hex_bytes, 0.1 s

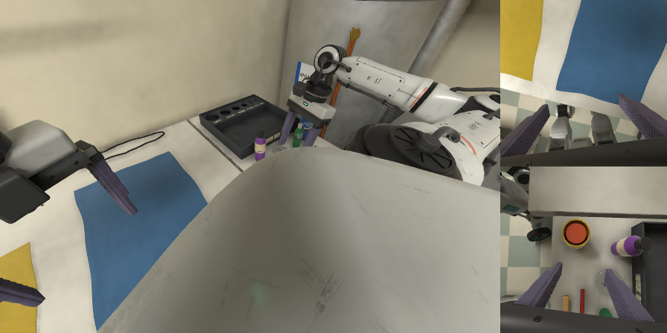R 131 396 469, -23 97 -11, -52 -3 85, 79. L -235 273 113, 0 100 0, 46 0 89, 128. Base. Head -63 45. Camera 474, 0 71 70, 100 0 0

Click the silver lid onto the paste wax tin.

7DA89080F7B083792C628800800800800800800000800800800800800
